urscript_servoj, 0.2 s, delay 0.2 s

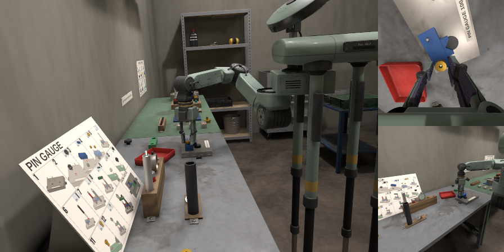R joints 71 113 -77 125 -64 87 162, 591 -14 75, 0 0 -100, -97 26 0, 34. Torso joints 609. Base. Camera 371 1189 446, 17 -95 -25, -99 -16 -7
servoj([1.2314, 1.9692, -1.3402, 2.1897, -1.1171, 1.5189, 2.8239])
rq_move(182)
set_torso([0.609])
set_base([0.000, 0.000, 0.0000])

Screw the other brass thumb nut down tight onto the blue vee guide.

servoj([1.2317, 1.9691, -1.3162, 2.1796, -1.1039, 1.5410, 2.8228])
rq_move(174)
set_base([0.000, 0.000, -0.0001])
